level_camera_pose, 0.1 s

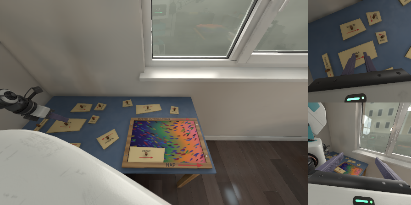R 435 64 -89, -47 13 87, 88 8 46, 128. L -527 513 362, 9 94 32, 97 -1 -25, 32. Base. Head 26 46. Camera 583, 0 72 70, 100 0 0
R609516228453513587588508546128 L368628340509594532597499475032 B500500500 E500500

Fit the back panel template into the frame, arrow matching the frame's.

L366630341508594533597500477032 E499499
